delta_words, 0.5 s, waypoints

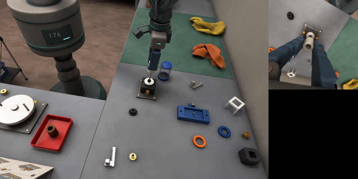R 98 431 507, 0 100 0, 5 0 100, 29. Camera 1390, 5 77 64, 100 -6 0

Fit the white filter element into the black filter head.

R down 50 tipaway 0 close 5
